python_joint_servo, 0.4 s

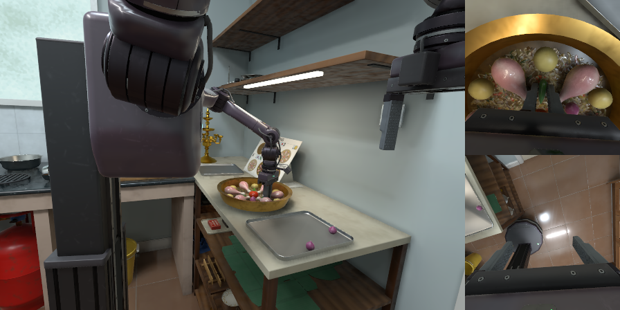R joints -13 139 28 113 -73 45 139, 420 -291 374, 0 0 -100, 0 -100 0, 110. L joints 94 64 -124 88 -60 3 -113, 459 415 31, 0 0 -100, -74 -68 0, 17. Torso joints 778. Base. Camera 120 -542 410, 17 97 -19, 99 -16 5
right.servo_j([-0.233, 2.431, 0.486, 1.979, -1.267, 0.793, 2.430])
right.gripper.move(0.110)
left.servo_j([1.637, 1.117, -2.156, 1.531, -1.041, 0.047, -1.979])
left.gripper.move(0.017)
torso.move(0.778)
base.move(0.000, 0.000, 0.000)

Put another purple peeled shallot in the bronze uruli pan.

right.servo_j([-0.234, 2.431, 0.486, 1.978, -1.267, 0.793, 2.430])
left.servo_j([1.637, 1.115, -2.155, 1.530, -1.041, 0.047, -1.977])
left.gripper.move(0.021)
